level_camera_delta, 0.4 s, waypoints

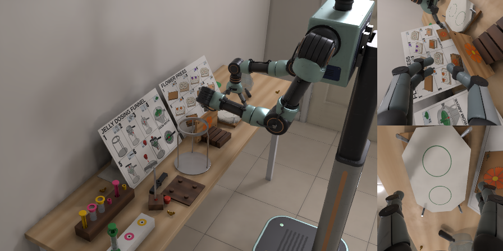R 249 1162 1931, -1 100 3, -86 -2 52, 126, tips 0 -81 142, 12 79 144, -12 80 143. L 82 992 1700, 1 54 84, 15 83 -54, 25, tips 0 22 146, 12 -20 147, -12 -20 147. Base. Camera 1229, 0 56 83, 100 -1 0

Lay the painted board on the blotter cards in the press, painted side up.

R500492501500500500500t500500500i500500500m500500500 L493525502464481462501t500501500i500499500m500499500 B500500500
